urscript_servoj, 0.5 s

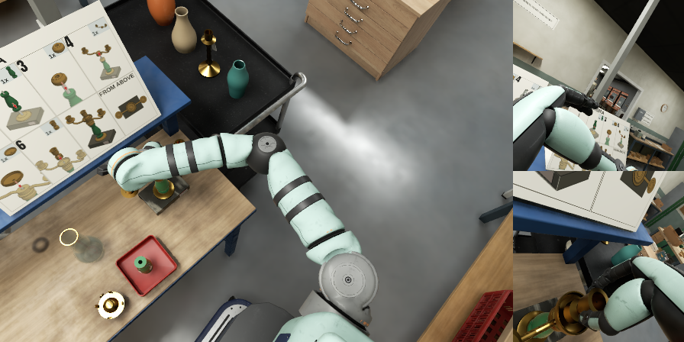R joints 81 45 -74 80 102 -127 160, 574 -235 1082, 0 1 -100, 40 -92 -1, 17, tips 13 24 104, 20 54 106, 5 54 105. L joints 34 69 8 111 132 -47 64, 433 230 1434, -3 -100 -6, -96 4 -27, 81, tips 13 10 103, 18 -89 104, 3 -89 105. Torso joints 356. Base. Camera 188 -22 1952, 17 -39 -91, -80 -59 11
servoj([1.4110, 0.7826, -1.2886, 1.3898, 1.7739, -2.2246, 2.7991]) # right
rq_move(200) # right
set_thumb([0.013, 0.024, 0.104]) # right
set_index([0.020, 0.054, 0.106]) # right
set_middle([0.005, 0.054, 0.105]) # right
servoj([0.5968, 1.1993, 0.1442, 1.9454, 2.3080, -0.8200, 1.1237]) # left
rq_move(0) # left
set_thumb([0.013, 0.010, 0.103]) # left
set_index([0.018, -0.089, 0.104]) # left
set_middle([0.003, -0.089, 0.105]) # left
set_torso([0.356])
set_base([0.000, 0.000, 0.0000])

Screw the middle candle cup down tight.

servoj([1.7770, 0.5969, -1.9603, 1.0623, 2.3203, -1.9944, 3.0208]) # right
rq_move(248) # right
set_thumb([0.015, 0.041, 0.099]) # right
set_index([0.018, 0.042, 0.102]) # right
set_middle([0.005, 0.046, 0.102]) # right
servoj([0.6010, 1.2029, 0.1430, 1.9437, 2.3106, -0.8197, 1.1250]) # left
set_torso([0.354])
set_base([0.000, 0.000, 0.0002])
